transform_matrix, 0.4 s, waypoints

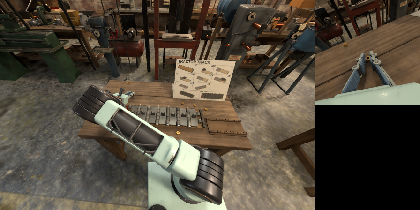R 656 299 20, 82 -36 -45, -40 -91 0, 16. Base. Camera -3 129 642, 64 -5 -77, -8 -100 0
matrix: 0.414 -0.404 0.816 0.656 -0.183 -0.915 -0.361 0.299 0.892 0.000 -0.452 0.020; gripper: 0.016
base: 0.000 0.000 0.000

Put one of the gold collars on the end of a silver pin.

matrix: 0.468 -0.396 0.790 0.651 -0.198 -0.918 -0.343 0.295 0.861 0.004 -0.508 0.040; gripper: 0.000
